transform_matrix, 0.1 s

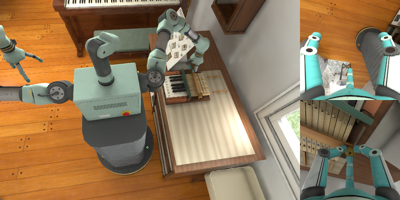R 310 -589 98, 0 -1 -100, 99 -13 0, 20, tips 0 -17 146, 15 10 145, -16 8 145. L 289 453 300, 0 0 -100, 64 -77 0, 142, tips 0 82 147, 71 -41 147, -71 -41 147. Base. Camera -415 -82 1082, 46 -13 -88, -18 -98 5
right matrix: 0.131 0.991 -0.004 0.310 0.991 -0.131 -0.007 -0.589 -0.007 -0.003 -1.000 0.098; gripper: 0.020; thumb: 0.000 -0.017 0.146; index: 0.015 0.010 0.145; middle: -0.016 0.008 0.145
left matrix: 0.765 0.644 -0.003 0.289 0.644 -0.765 -0.003 0.453 -0.004 0.000 -1.000 0.300; gripper: 0.142; thumb: 0.000 0.082 0.147; index: 0.071 -0.041 0.147; middle: -0.071 -0.041 0.147
base: 0.000 0.000 0.000

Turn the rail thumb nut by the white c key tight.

right matrix: 0.682 0.731 -0.001 0.311 0.731 -0.682 0.001 -0.589 0.000 -0.001 -1.000 0.099; gripper: 0.015; thumb: 0.000 -0.018 0.146; index: 0.016 0.010 0.145; middle: -0.017 0.008 0.145
left matrix: 0.765 0.644 -0.003 0.289 0.644 -0.765 -0.002 0.454 -0.004 0.000 -1.000 0.300
